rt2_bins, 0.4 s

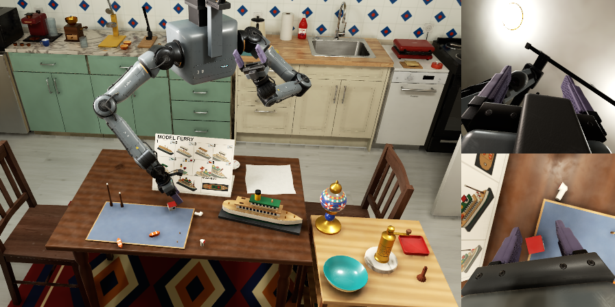R 294 -325 88, 10 43 -90, 97 -23 0, 62. L 384 -10 795, -13 -45 88, 78 50 37, 94. Base. Camera 1710 -924 1379, -70 44 -56, 53 85 1

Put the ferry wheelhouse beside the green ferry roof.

0 112 109 114 127 128 139 88 128 128 128 128 128 128 0 128 128 128
